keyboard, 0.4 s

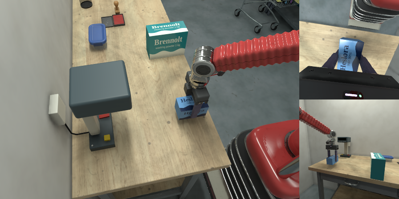R 175 766 498, 0 100 0, 20 0 -98, 71. Camera 837, 0 82 58, 100 0 0

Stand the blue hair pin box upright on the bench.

> a56 f1 s11 x2
